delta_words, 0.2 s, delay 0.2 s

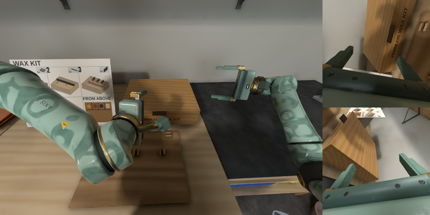R 236 247 431, -93 12 35, -1 -96 29, 110. L -60 261 277, 13 43 89, -5 90 -43, 110. Base. Head 0 42. Camera 436, 0 67 74, 100 0 0

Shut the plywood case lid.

done
